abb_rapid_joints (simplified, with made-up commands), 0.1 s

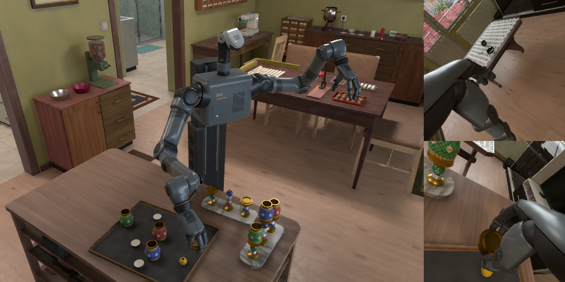R joints 25 40 2 77 43 -68 -9, 654 -464 101, 1 -1 -100, 99 11 1, 47, tips 16 14 123, 26 78 125, 6 77 124, -14 43 56. L joints 0 77 47 120 85 -103 20, 423 462 449, 0 0 -100, -100 0 0, 96, tips 17 13 122, 29 -106 123, 6 -107 125, -18 -107 121. Torso joints 679. Camera 1442 -857 1020, -76 43 -49, 49 87 2
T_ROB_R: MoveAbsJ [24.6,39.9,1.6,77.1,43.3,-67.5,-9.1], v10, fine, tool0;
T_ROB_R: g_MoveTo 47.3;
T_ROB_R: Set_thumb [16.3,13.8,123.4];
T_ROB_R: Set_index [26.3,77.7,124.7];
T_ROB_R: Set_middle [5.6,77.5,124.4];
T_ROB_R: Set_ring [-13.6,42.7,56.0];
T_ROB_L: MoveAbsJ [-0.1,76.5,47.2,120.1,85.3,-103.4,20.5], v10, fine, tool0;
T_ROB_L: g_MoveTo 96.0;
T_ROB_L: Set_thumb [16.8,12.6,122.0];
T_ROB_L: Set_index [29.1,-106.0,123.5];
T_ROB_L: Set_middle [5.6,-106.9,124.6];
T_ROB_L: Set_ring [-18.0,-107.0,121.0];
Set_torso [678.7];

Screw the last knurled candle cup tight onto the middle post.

T_ROB_R: MoveAbsJ [23.7,41.5,1.0,80.5,50.2,-70.6,-15.6], v150, fine, tool0;
T_ROB_R: g_MoveTo 32.4;
T_ROB_R: Set_thumb [18.6,34.6,119.7];
T_ROB_R: Set_index [25.4,66.4,122.9];
T_ROB_R: Set_middle [5.6,67.1,121.8];
T_ROB_R: Set_ring [-13.5,42.7,55.9];
T_ROB_L: MoveAbsJ [-0.2,76.5,47.3,120.2,85.2,-103.4,20.4], v10, fine, tool0;
